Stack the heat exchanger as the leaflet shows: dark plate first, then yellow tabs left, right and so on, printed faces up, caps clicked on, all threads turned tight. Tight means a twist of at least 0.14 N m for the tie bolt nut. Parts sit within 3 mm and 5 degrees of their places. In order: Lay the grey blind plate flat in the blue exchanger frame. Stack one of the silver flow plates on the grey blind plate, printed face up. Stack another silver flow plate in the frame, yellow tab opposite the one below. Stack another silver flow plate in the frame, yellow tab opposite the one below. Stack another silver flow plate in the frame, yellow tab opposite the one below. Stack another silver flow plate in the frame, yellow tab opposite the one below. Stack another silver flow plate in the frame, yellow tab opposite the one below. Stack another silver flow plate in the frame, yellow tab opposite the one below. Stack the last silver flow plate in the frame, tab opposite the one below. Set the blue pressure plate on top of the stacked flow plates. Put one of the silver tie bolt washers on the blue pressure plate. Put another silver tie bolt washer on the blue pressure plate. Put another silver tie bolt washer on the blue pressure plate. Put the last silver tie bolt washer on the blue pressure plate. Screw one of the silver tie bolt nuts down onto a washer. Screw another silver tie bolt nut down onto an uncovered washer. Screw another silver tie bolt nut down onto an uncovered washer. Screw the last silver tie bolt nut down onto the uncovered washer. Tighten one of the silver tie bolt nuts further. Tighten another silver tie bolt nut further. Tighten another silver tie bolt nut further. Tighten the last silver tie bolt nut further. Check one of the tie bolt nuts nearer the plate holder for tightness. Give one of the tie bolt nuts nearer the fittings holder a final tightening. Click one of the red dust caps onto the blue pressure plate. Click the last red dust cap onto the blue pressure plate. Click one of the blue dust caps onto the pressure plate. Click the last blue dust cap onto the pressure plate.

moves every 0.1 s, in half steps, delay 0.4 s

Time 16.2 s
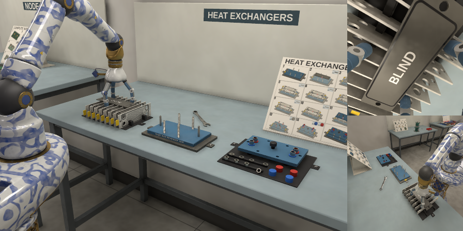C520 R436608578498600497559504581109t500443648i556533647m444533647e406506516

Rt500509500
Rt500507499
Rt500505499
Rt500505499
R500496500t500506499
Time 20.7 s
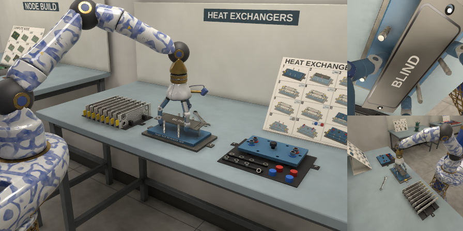C520 R502609519500600500440500420093t500469646i557535647m443535647e428515512

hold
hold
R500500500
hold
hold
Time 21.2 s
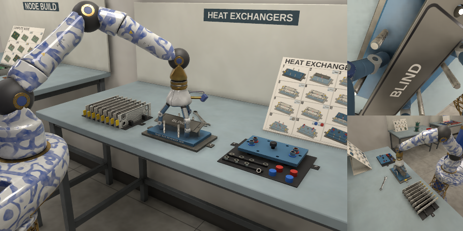C520 R502614519500600500440500420094t500467646i557533647m443533647e429517513

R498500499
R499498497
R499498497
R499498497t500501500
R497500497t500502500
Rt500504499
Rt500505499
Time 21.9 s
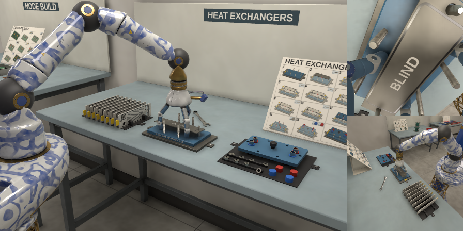C520 R502614519500600500440500420095t500466647i557533647m443533647e429517513

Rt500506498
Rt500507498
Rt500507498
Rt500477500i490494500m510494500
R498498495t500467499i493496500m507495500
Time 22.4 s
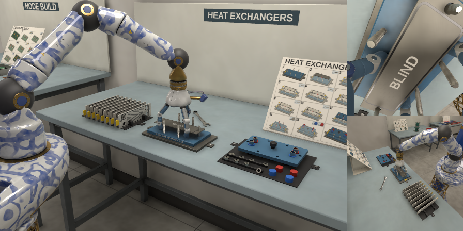C520 R502614518500600500440500420094t500466647i557533647m443533647e429516513

R497498497t500461497i500499500m500499500
R499498497t500483499i506503500m494503500
Rt500497501m494503500
R499500497t500505502
R498500499i502501500
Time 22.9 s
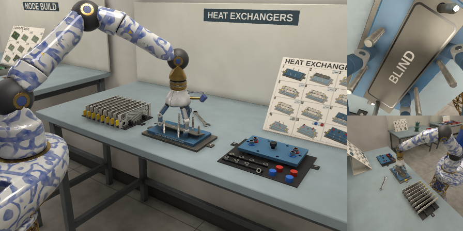C520 R502614518500600500440500420101t500442646i550529647m450529647e429516513

hold
hold
R500478500t500505500i497498500m503498500
R500456500t500510500i492496500m508496500
R500436500t500511500i490495500m510494500
R497428503500498500500t500508500i490495500m510494500
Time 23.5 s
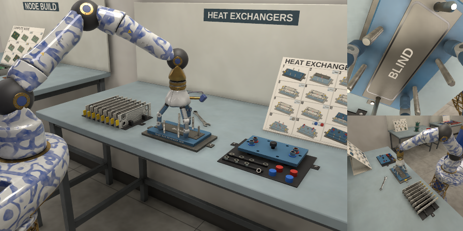C520 R501614517500600500440500420115t500434647i557533647m444532647e429516513

R481450516500490500500t500505500i490494500m510494500
R462478530500480500500t500504500i490494500m510494500
R439490551500466500500t500505500i490494500m510494500
R415490567499454502500t500507500i490494500m510494500
R400492579497446501500t500509500i490494500m511494500
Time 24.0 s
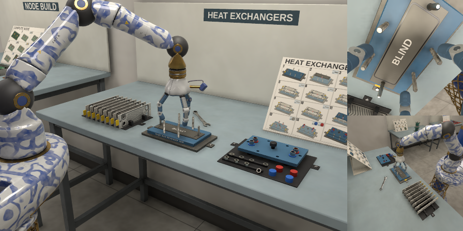C520 R501602518500600500441501419094t500445647i548528647m453527647e425511510

R395496585498442499500t500512500i489494500m511494500
R395498585500442500500t500512500i489493500m511494500
R391500586501440503500t500513500i489493500m511494500
R393500585499442502500t500513500i489493500m511494500
R393500585500442500500t500513500i493496500m505497500
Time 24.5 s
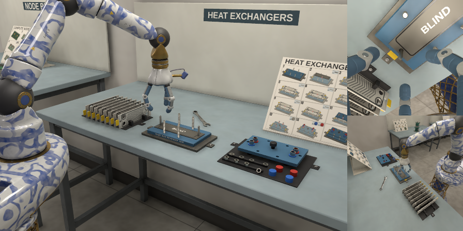C520 R483598532501600500472500404065t500454647i533519647m468519647e412503510

R393500585500442500500t500513499i494497499m505497499
R393500586499442502500t500504499i494497498m506497498
R393502586499442502500t500508496i485492493m515491493
R396502583501442503500t500503500i499499500m501499500
R404502574501448503500t500506499i495497498m504497498
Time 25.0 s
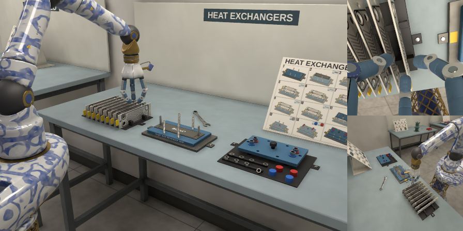C520 R455598555501600500526500403028t500474647i518510647m483510647e398499510

R420506561502456501500t500497502i506503503m494503503
R447520541502470501500t500499500i502501501m498501501
R475532520502486501500t500499501i505503502m496503502
R493524508
R499508502i502501501
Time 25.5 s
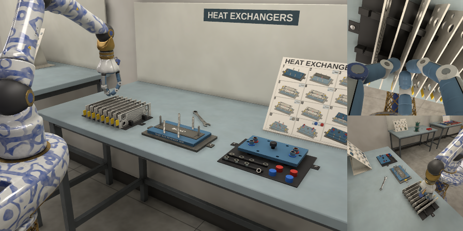C520 R427598577501600500571499430009t500484645i510506645m490506644e389501515

hold
R501500498
R501502498
R500512500
R500524500497500501500
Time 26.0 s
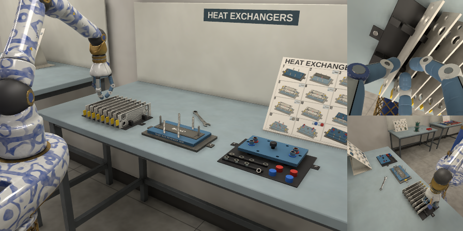C520 R420603584501600501581500441016t500484646i514508646m487508646e387504519

R500530500
R501528498
R501516498
hold
hold
R500500500
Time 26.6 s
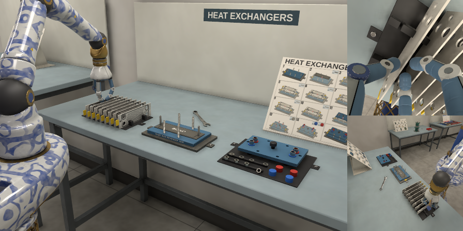C520 R420608583500600500581500441016t500484646i514508647m486508646e388505521

Rt500502500i498499500m501499500
Rt500504500i496498500m503498500
Rt500504500i496498500
Rt500504500i495498500m504498500
Rt500504500i495497500m504498500
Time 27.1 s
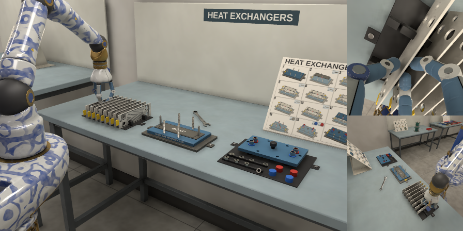C520 R420610583500600500581500441016t500484646i514508647m486508646e388506522

Rt500502500i495497500m504498500
Rt500499500i500499499m504497500
Rm504497500
Ri501500499m505497499
Rt500510496i488493494m510494494
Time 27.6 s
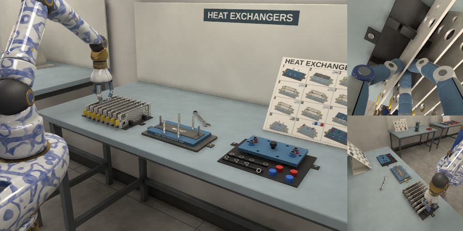C520 R420610583500600500581500441006t500489647i509506647m491506647e388506522

Rt500518491i478487486m518489485
Rt500523486i472484478m525485477
R500496500m524485478
R500484500
R500468500m524486479
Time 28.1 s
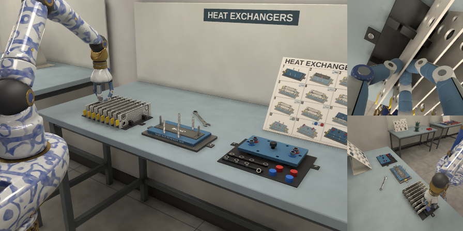C520 R420610583500600500581500441001t500489647i507504646m495504647e388506522

R500454500
R500444500
R500434500
R501436498498498499500
R504458500497490497500
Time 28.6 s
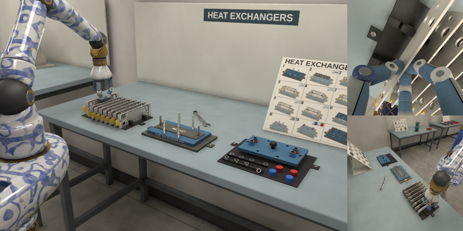C520 R420605583500600500581500441000t500490646i505503646m495503646e388505520

R506486500496480494500
R511500500494468489500
R516502498493456484500
R520502493494442478500
R524502488494428472500
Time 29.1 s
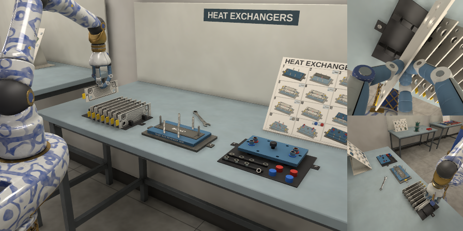C520 R420592583502600499583498445000t500490646i505503646m495503646e387501515

R529504481498416467500
R534506475503410465500
R537506467508412464500
R537506467513418468500t500521487
R536506469514428475500
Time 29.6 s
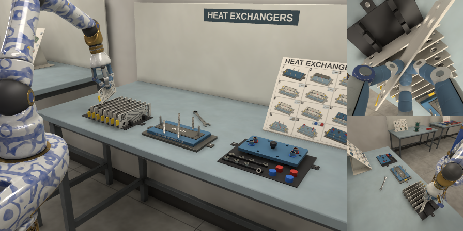C520 R426593581522597500597478494000t500490646i505503646m495503646e385500514

R533506472514440482500
R528506479512454485500
R522506483511466489500
R515508489507480494500
R509512495503490497500
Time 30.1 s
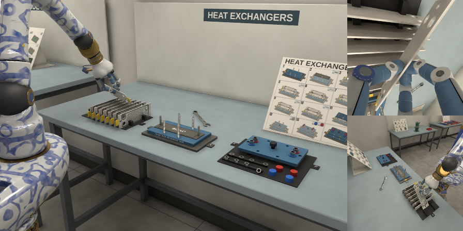C520 R436595574537587532567451556000t500490646i505503646m495503646e385491498

R503510499
hold
R501500498500500500500
hold
Rt500516490i480488485m519489485
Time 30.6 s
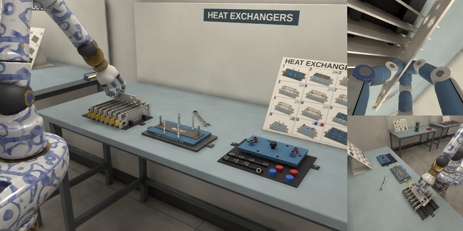C520 R440597572534582546548442566000t500490646i505503646m495503646e390489493

Rt500506497i493496496m507496496
Rt500499500i501500500m499500500
Rt500499500i501501500m499501500
Rt500499500i501501500m499501500
Rt500499499i502501499m499501499
Rt500495500i506503500m494503500
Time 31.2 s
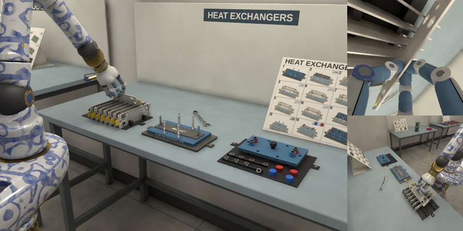C520 R440597572534582546548442566001t500489646i506504646m494504646e390489493

Rt500491499i508504500m492504500
Rt500493500m492504501
Rt500497500
R498502499
R496510494
R493520491i501500501
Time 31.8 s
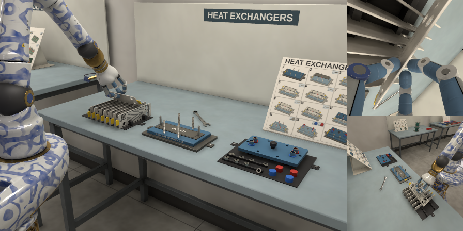C520 R440597572534582546548442566014t500482646i512507646m489507646e390489493

R492524488
R491524486
R489522485
R489520485
hold
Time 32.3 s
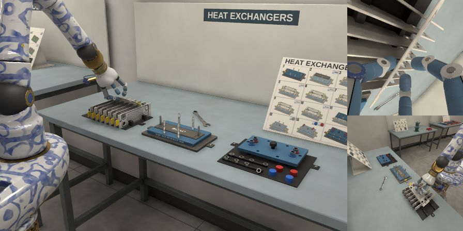C520 R440599571534582546548442566023t500479646i515509646m484510647e389490494

hold
R500500500t500501500
Rt500502500
R500502500t500498500i503502500m497502500
R503502503491500505500t500492500i508505500m492504500
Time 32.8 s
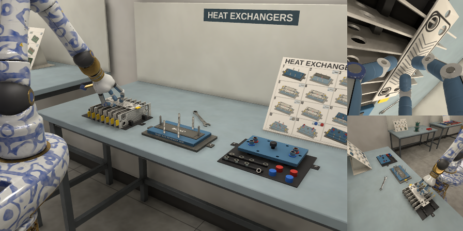C520 R437605567534582547548442566023t500479646i516509647m484510647e385491498

R506500507485502511500t500486500i512507500m487507500
R512494509478502517500t500484500i515509500m485509500
R510492513472500521500t500483500i516509500m484509500e571510496
R509492516471500525500t500483500i517510500m484509500
R507496520470500527500t500482500i517509500m484509500
R510496517468502526500t500482500i516510500m483510500
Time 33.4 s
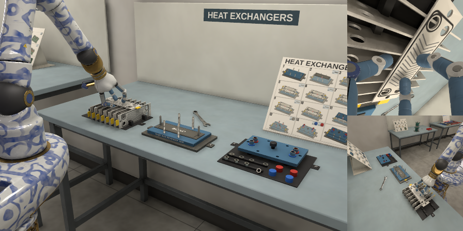C520 R438605568530587540552450569043t500470647i525514647m475514647e391491496

R511496515469502524500t500484500i515508499m485509499
R510498513472500521500m490506499
R509502510476500518500
R506514507482502512500
R503526503
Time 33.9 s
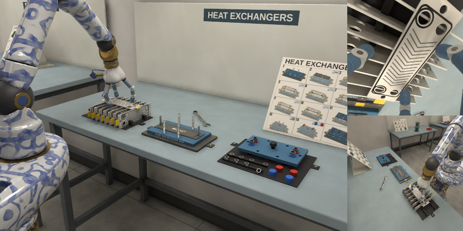C520 R440604571510599513560484578099t500442647i549529647m451528647e406496501

R500522500
hold
R500500500500500500500
hold
Rt500505500
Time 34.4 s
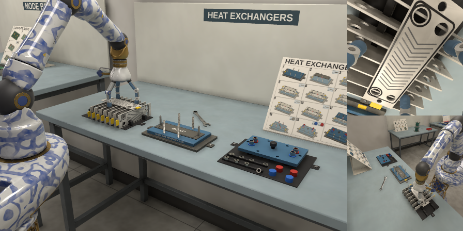C520 R442607573498600497562503579114t500435647i557532646m444533646e414504510

Rt500509501
Rt500509501
Rt500509501
Rt500509500
Rt500509500
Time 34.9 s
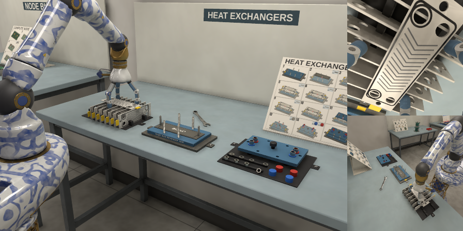C520 R441607573498600497562503579113t500437647i557532646m444533646e414505511

Rt500509500
Rt500509499
Rt500509499
Rt500508499
Rt500508499
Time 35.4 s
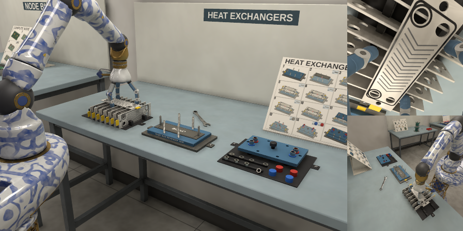C520 R441607573498600497562503579103t500452648i557532646m444533646e414505511

Rt500508498
Rt500508498
R500498500t500508498
R500484500t500508499
R500466500i499498501
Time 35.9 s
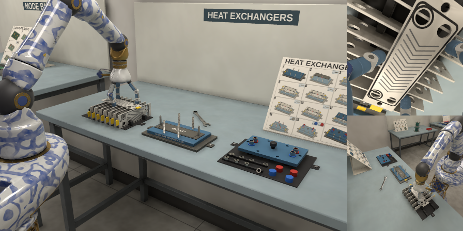C520 R441607573498600497562503579097t500462647i557533646m444534646e414505511

R504468495500508500500t500508499
R511484489500518500500
R523492481498532499500
R529490475498546499500
R537486467499560497500
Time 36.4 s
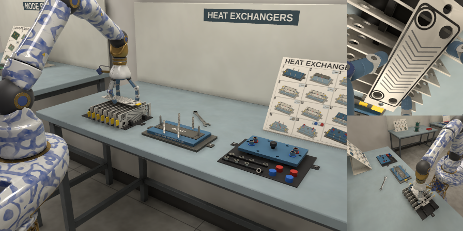C520 R442603573498600498562503578097t500465647i557536646m443536646e413504509

R547484458499572497500
R556484451499586497500
R563488445499600497500
R569492441499606497500
R569496439499608497500
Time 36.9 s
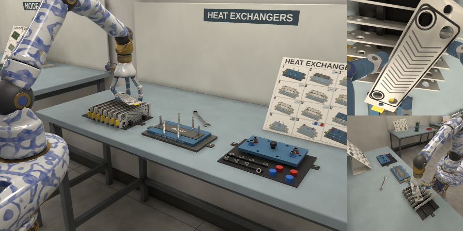C520 R448600567498600497585503553097t500466647i557536647m443536646e412501507

R569498439499610497500
R569500439499612497500
R570500437499610497500e521506495
R570500437499610497500
R569498439499608497500
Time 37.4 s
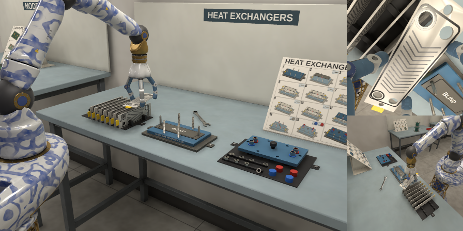C520 R466598551498600499590501456097t500466647i557536647m443536646e413500503

R565498444499602497500
R557500449501592498500
R550500455501580498500
R541500462500564500500
R533500470500552500500
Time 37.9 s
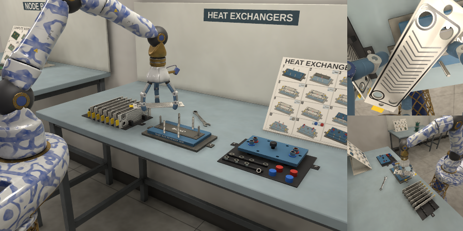C520 R484597535499600499508499400097t500466647i557536647m443536646e418502503

R529508475499538497500
R527518474499524497500
R527528476500510500500
R526532478500502500500
R517522485
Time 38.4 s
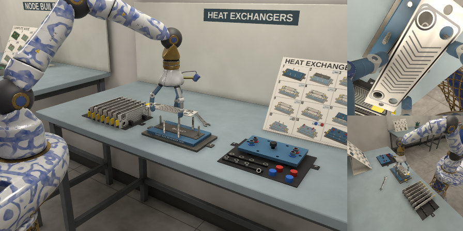C520 R496598524499600500447500415097t500466647i557536647m443536646e423506504

hold
hold
hold
R500506500
R502514501
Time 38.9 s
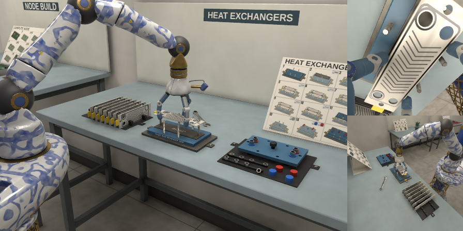C520 R502604519500600500441500419097t500466647i557536647m443536646e429510504

R502516501
R500516500
R498518499
R500524500
R500530500
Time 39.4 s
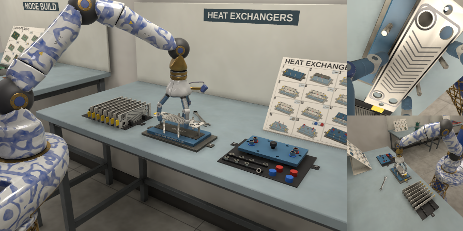C520 R502606519500600500441500419097t500466647i557536647m443536646e429510505

R498532499
R498520499
hold
hold
hold
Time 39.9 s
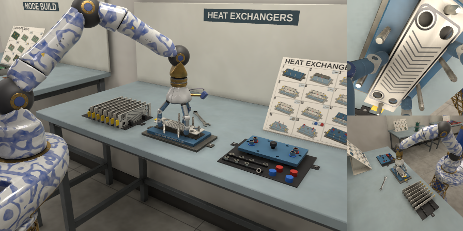C520 R502613519500600500441500419097t500466647i557536647m443536646e431513506

Rt500500499i500498500m500498500
Rt500501500i500499500m501500500
R499498497t500499500i501501500m499501500
R497498497t500499500i502501500m498501500
Rt500499500i503502500m497501500
Rt500498500i503502500m497502500
Rt500488499i508503500m493503500
Rt500475498i511504500m489504500
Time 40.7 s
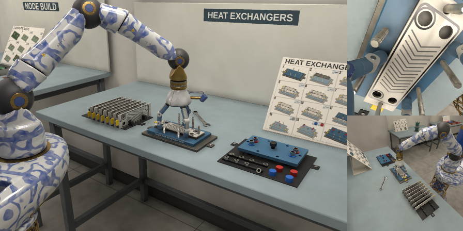C520 R502614519500600500441500419099t500464647i557537647m443536646e432513506

R500498500t500494500i501497500m499498501
R500480500t500507500i491492500m511492501
R500458500t500508500i491493500m511493500
R500438500t500501500i491495500m509494500
R499428504t500494500i491495500m509494500
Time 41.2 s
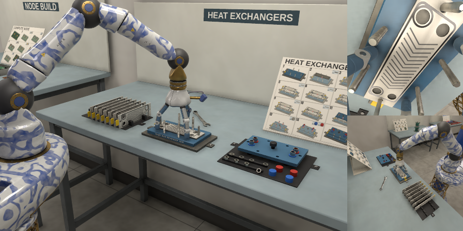C520 R501614519500600500441500419126t500445647i568541647m433540646e432513506

R487448512500492500500t500494500i490495500m510494500
R469476524500482500500t500498500i491495500m510494500
R446490543500470500500t500503500i491495500m510494500
R425490559500458500500t500505500i490494500m510494500
R410492570500448500500t500506500i490494500m510494500
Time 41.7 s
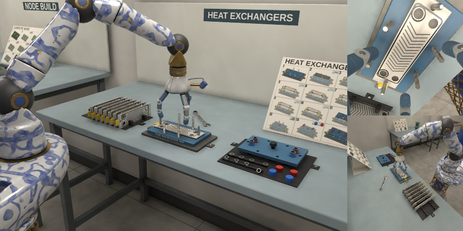C520 R501601519500600500442500419098t500450647i553530647m449530647e428509504

R403496578499442502500t500508500i490494500m510494500e452474496
R399498581499440502500t500512500i490494500m511494500e457478496
R397498580500440500500t500512500i489494500m511494500
R395500581500438500500t500513500i489494500m511494500
R397500582499440502500t500513500i489493500m511493500
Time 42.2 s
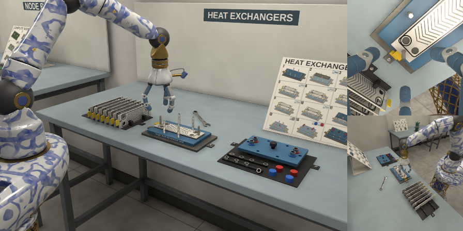C520 R483598533501600500475501403073t500454647i539522647m463521647e417502504

R397500580499440502500t500513500i489493500m511493500
R397502580501440503500t500512499i489493499m505497499
R397502580501440503500t500506499i494497499m505497499
R400502579500442500500t500502499
R410500570502448501500t500505498i493496497m509495497
